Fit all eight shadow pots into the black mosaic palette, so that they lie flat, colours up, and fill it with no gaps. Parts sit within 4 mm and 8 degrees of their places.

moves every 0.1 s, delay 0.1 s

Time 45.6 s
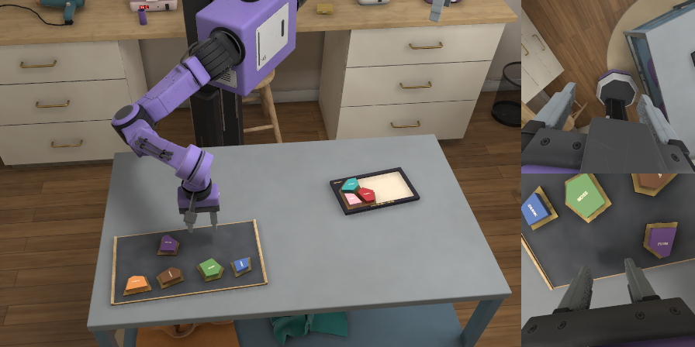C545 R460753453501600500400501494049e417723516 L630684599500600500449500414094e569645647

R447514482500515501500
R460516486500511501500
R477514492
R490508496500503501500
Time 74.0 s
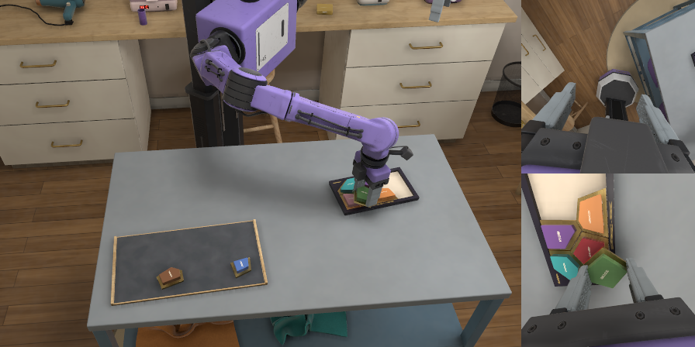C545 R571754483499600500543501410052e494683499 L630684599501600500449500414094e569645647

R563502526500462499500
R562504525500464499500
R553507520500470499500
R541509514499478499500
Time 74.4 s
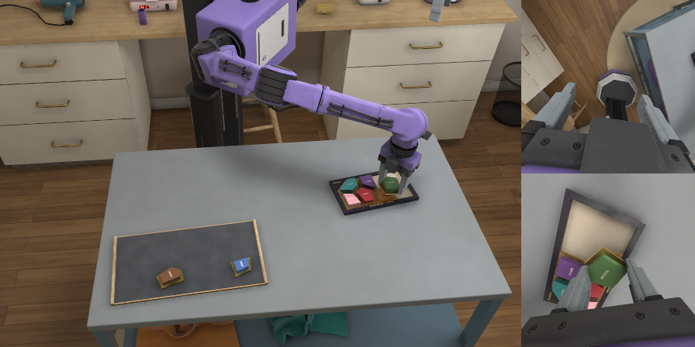C545 R591754492499600501577501437052e513688509 L630684599500600500449500414094e569645647

R526509505499487499500
R514508499
hold
hold
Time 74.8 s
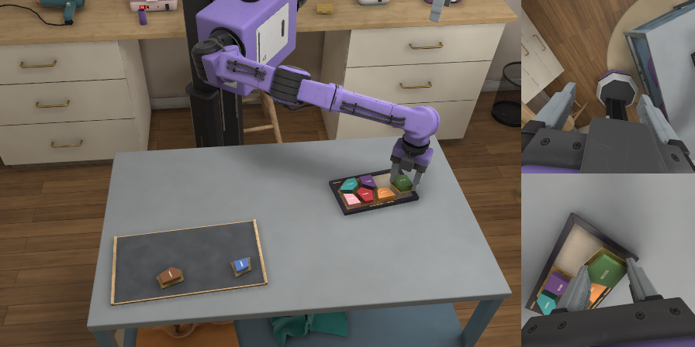C545 R598757496500600500586500450052e522693516 L630684599500600500449500414094e569645647

R505502496
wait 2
R504505498
R504508499
R504511499
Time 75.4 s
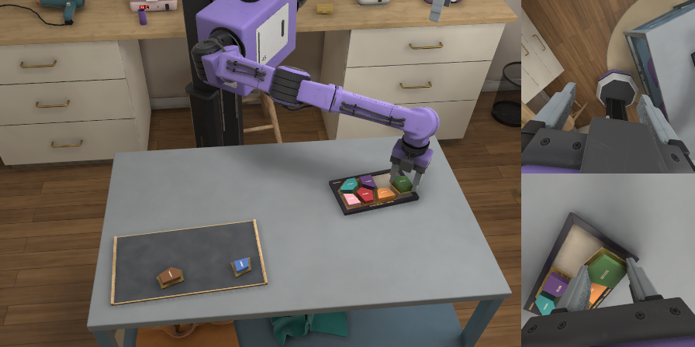C545 R598758496501600500586499449052e522693516 L630684599500600500449500414094e569645647

R504512498
R504512497
R504511497
R505508495
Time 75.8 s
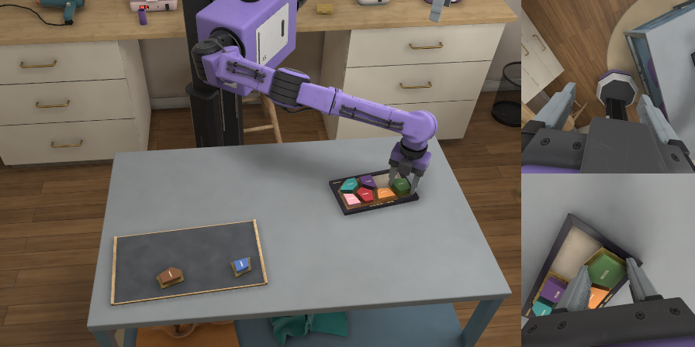C545 R598761496501600500586499449052e521694515 L630684599500600500449500414094e569646647

R506506493
R507505492
R507505493
hold
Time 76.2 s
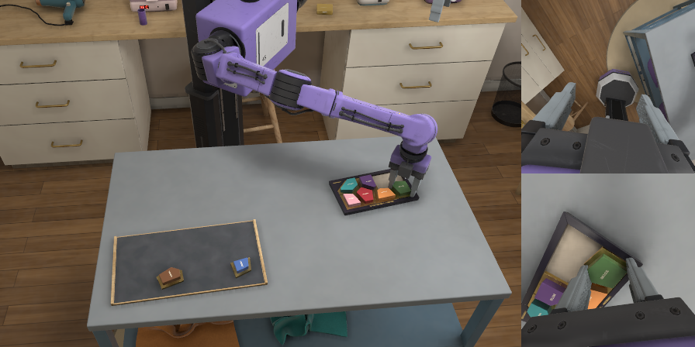C545 R598763495501600500586499449052e522696516 L630684599500600500449500414094e569645647

hold
hold
hold
R505503496500500501510
R505503496500500501503
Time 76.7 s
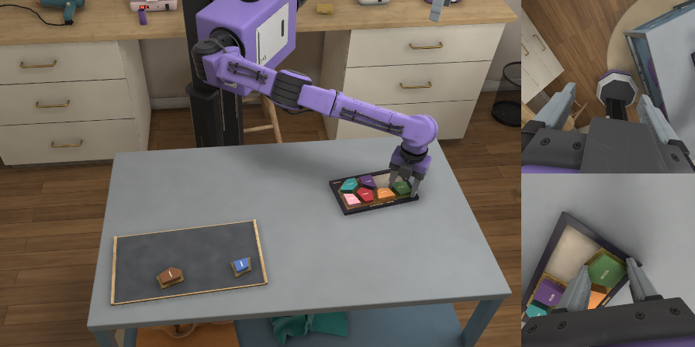C545 R598763495501600500586500449052e523697516 L630684599500600500449500414094e569645647

R505495496
R505479496
R499471494500501500500
R489473490500502500500
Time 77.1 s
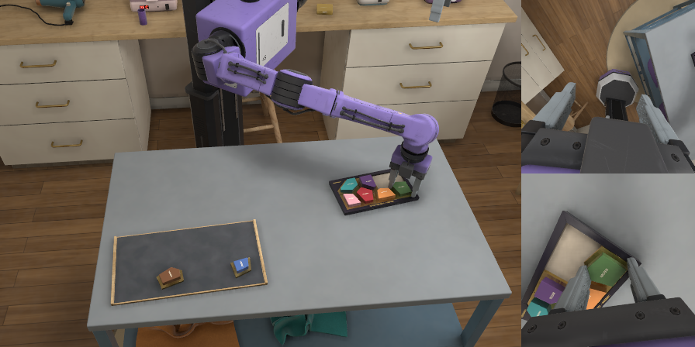C545 R598761495500600500586500449055e523696517 L630684599500600500449500414094e569646647

R472483483500504500500
R455491475500505501500
R443496470501506501497
R437499469501507501500
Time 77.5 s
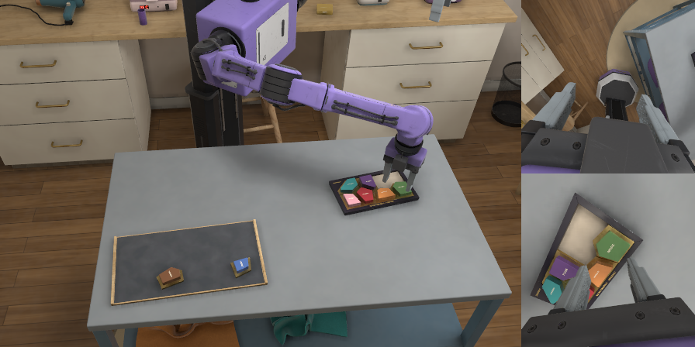C545 R590753491500600499585499447055e513688509 L630684600500600500449500414094e569646647

R435500469501508501497
R435501469500508501500
R435502468501508501497
R436502468501508501500
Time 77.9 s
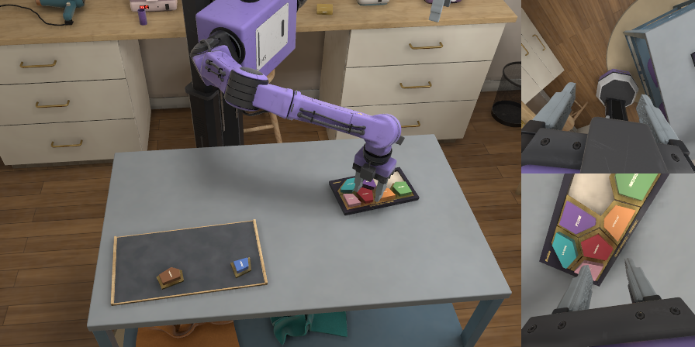C545 R568752481500600500580499440050e492683499 L630684599500600500449500414094e569646647

R436502467501508501500
R436501468500507501500
R435501467500507501500
R436502467500507501500
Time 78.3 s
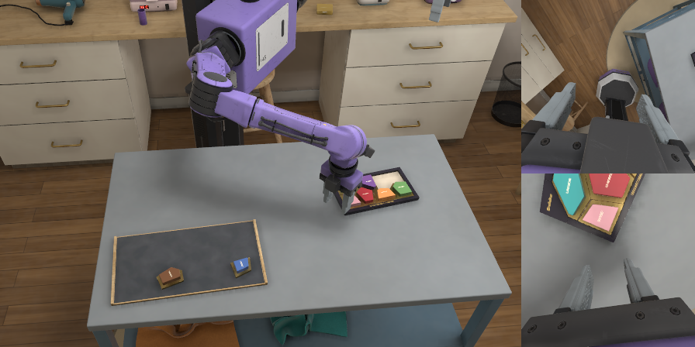C545 R546752471501600500574500433047e471683494 L630684599500600500449500414094e569646647

R436502466500508502500
R437503466500508502500
R437503466500508502500
R438504468501507501500
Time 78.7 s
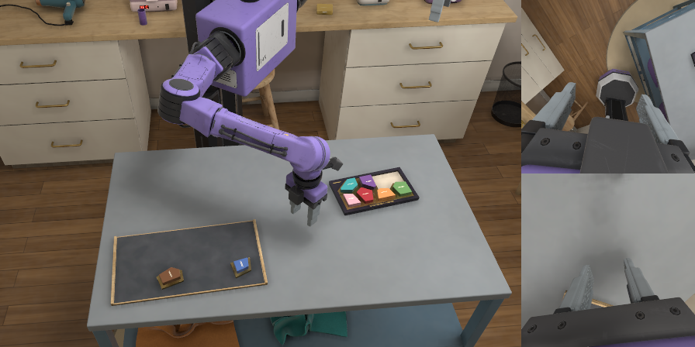C545 R524752461500600499568499427047e452688495 L630684599500600500449500414094e569646647

R439504468501507501500
R439504468501507501500e458562516
R439504467500508502500e465555518
R438504466500508502500e472546518
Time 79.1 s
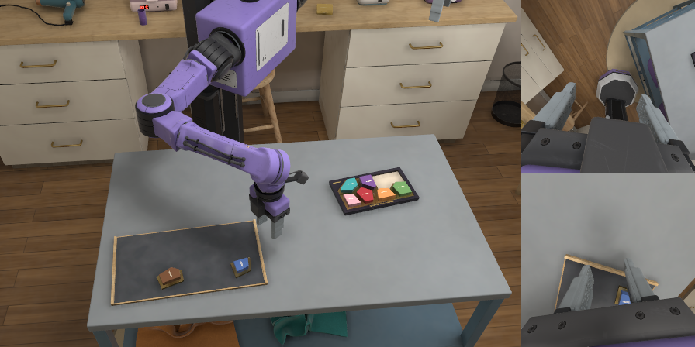C545 R502752451501600500562499421047e437703498 L630684599500600500449500414094e569646647

R436503465500508502500
R435503466501508502500
R435503466501508502500
R435504467501508502500
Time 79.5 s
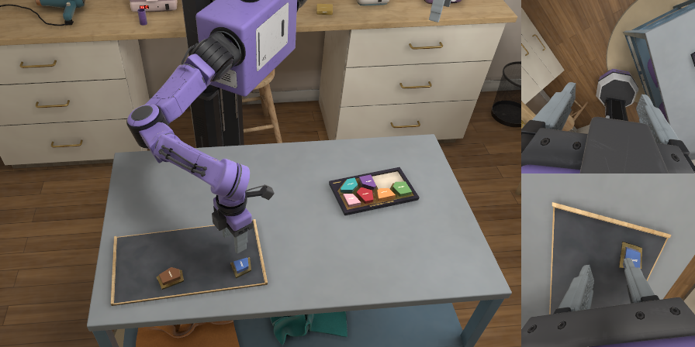C545 R480752441501600500555499416047e431713502 L630684599500600500449500414094e569645647

R436505467500507502500
R437508467500507501500
R443512470500506501500
R455516475500505501500
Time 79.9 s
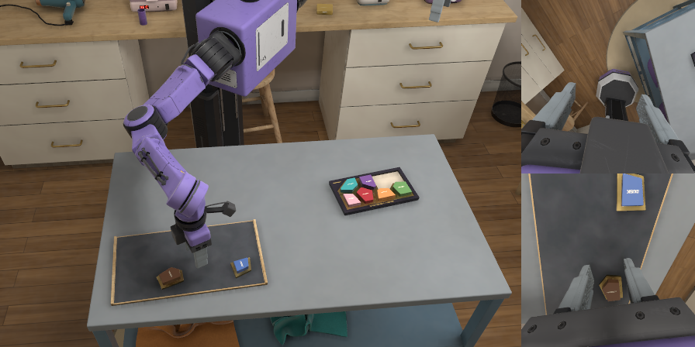C545 R458752431500600500547500412047e429714504 L630684599500600500449500414094e569645647

R471516482500504502500
R486512489
hold
hold
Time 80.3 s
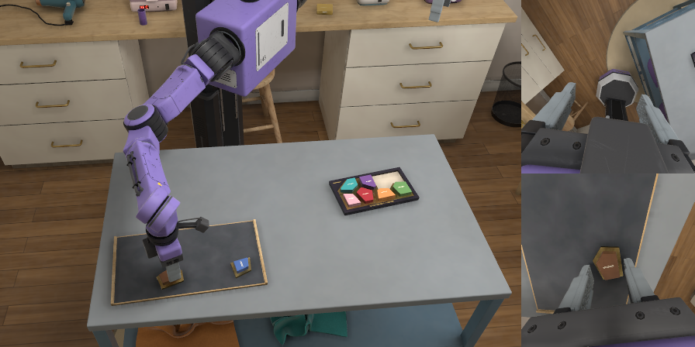C545 R445756425500600501542501409047e429713503 L630684599500600500449500414094e569645647

hold
hold
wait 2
R502508497500499499500
R502513497
